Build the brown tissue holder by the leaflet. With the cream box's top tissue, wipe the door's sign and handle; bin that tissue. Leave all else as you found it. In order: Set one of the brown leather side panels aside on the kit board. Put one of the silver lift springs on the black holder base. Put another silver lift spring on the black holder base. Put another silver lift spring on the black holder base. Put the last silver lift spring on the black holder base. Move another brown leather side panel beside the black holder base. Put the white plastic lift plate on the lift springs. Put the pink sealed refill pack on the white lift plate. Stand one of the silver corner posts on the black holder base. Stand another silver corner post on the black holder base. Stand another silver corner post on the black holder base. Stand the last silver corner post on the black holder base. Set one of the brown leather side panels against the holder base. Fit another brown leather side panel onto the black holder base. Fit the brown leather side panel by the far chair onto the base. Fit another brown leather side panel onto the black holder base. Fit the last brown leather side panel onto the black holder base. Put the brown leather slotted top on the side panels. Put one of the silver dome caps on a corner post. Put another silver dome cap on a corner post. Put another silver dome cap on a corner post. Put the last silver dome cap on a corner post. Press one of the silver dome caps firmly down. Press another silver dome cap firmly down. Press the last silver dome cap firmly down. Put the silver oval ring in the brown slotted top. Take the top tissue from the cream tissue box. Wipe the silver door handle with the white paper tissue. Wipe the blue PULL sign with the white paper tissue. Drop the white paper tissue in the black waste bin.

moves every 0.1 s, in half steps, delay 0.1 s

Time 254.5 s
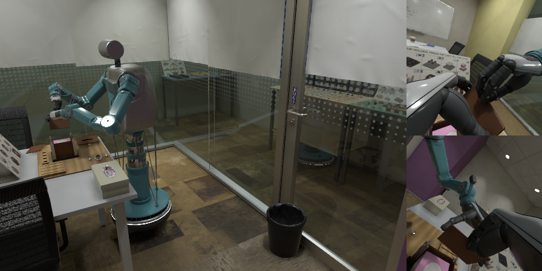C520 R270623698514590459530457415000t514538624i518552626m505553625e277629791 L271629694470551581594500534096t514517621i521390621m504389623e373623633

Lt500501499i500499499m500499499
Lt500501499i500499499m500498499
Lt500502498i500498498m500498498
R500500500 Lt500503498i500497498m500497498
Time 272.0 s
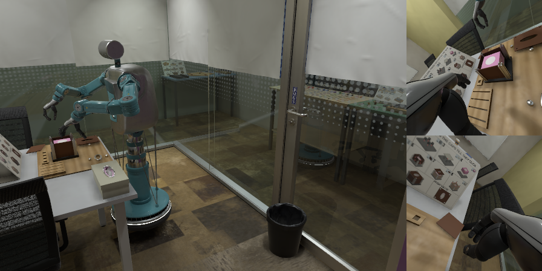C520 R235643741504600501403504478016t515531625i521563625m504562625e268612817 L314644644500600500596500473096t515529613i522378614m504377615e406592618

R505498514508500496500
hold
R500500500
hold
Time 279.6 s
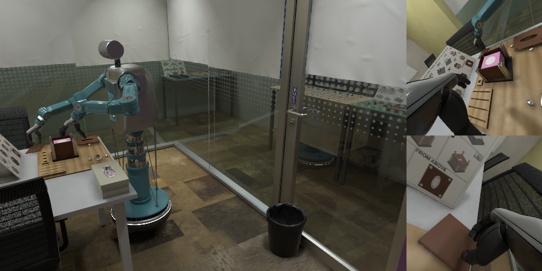C520 R204683727507600498403506478026t515524625i521565626m504565626e270620790 L314644644500600500596500473096t515529613i522378614m504377615e406592618

Rt500503500i500499500m500500499
Rt500505499i500498499m500499499
Rt500510498i500495499m500498499
R502500500500500502500t500501500i500501500m500501500
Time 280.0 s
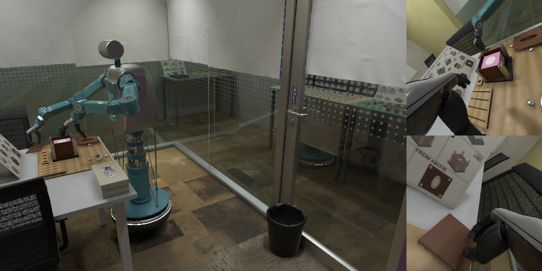C520 R204683727507600498403506478020t515528624i521563625m504563625e270620790 L314644644500600500596500473096t515529613i522378614m504377615e406592618

R514500493500500504500t500505499i500498500m500499500
R525500487500500506500t500498501i500504501m500502501
R531502482502500508500
R529506484502500508500
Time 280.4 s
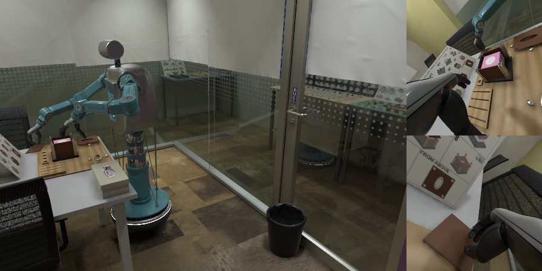C520 R207683725503600499402503478017t515531624i521562625m504563625e271622792 L314644644500600500596500473096t515529613i522378614m504377615e406592618

R521514489502498506500
R510520493t500499500
R504524498
R502522500
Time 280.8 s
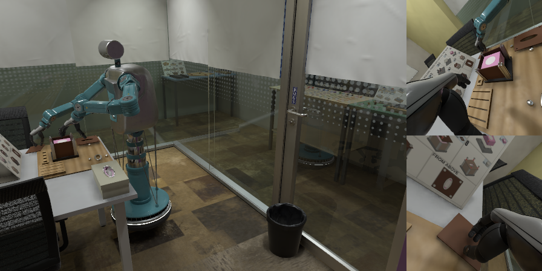C520 R211685723500600500403500477019t515530624i521564625m504564625e272624791 L314644644500600500596500473096t515529613i522378614m504377615e406592618

hold
R500504500
hold
hold
R511504509500496500500i500501500
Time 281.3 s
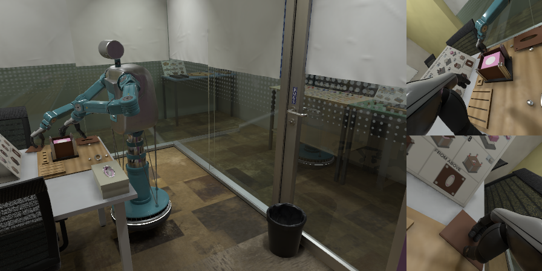C520 R211688723500600500403500477020t515529624i521564625m504564625e273624790 L314644644500600500596500473096t515529613i522378614m504377615e406592618

R521504517500490500500
R525504523500486500500
R525504525500486500500
R525504525502488498500
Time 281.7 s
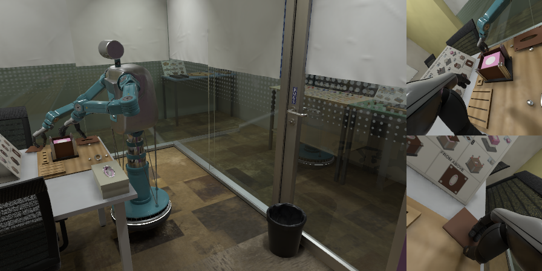C520 R215688727499600499405499470020t515529624i521565625m504564625e274626799 L314644644500600500596500473096t515529613i522378614m504377615e406592618

R525504525502488498500
R524504527500488498500i500499500
R524504529500490498500
R522504529502490500500e502492540
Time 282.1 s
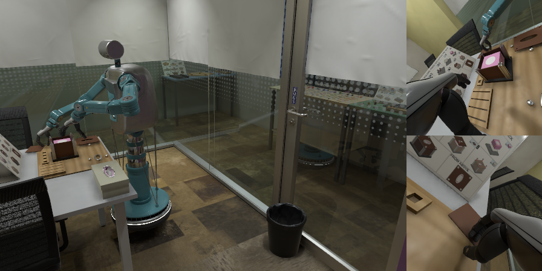C520 R219688731499600499407499463020t515529624i521565625m504564625e275626805 L314644644500600500596500473096t515529613i522378614m504377615e406592618

R521500525502490500500
R519498525500490500500
R517500525500492498500
R511500517
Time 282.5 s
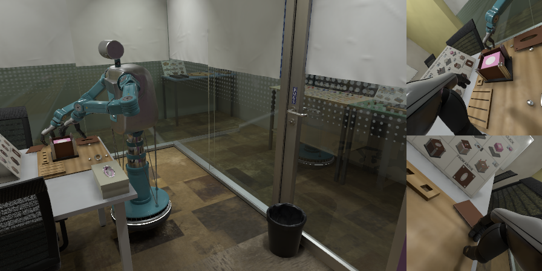C520 R224688737499600500410499456020t515529624i521564625m504564625e276624813 L314644644500600500596500473096t515529613i522378614m504377615e406592618

R504500506
R500500500500500500500
hold
R500498500t500497500i500503500m500503500
R498480498t500491500i500509500m500509500
